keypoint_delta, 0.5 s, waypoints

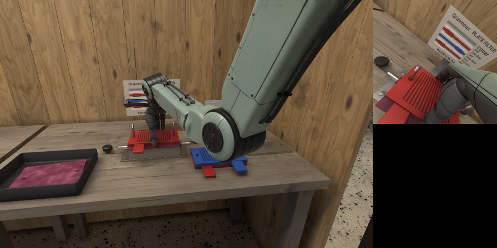R -133 358 771, 0 100 1, -14 -1 99, 115, tips 20 -12 148, 27 123 150, 5 122 150, -16 122 145. Base. Camera 1261, 0 37 93, 100 0 0

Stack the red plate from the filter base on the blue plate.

R505393495499499514501499485t498542504i500476504m501487501r500493501 B500500500
